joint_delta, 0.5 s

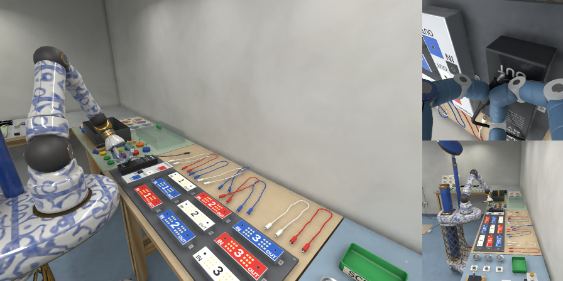R joints -71 36 -16 116 -26 53 16, 339 212 58, 24 -55 -80, 54 76 -36, 4, tips 0 -12 134, 6 2 127, -5 10 133. Torso joints 571. Base. Camera 53 -718 538, 62 69 -37, 75 -66 1

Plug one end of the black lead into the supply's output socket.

R499492499499499509498496t500505497i503503503m502491496 B500500500
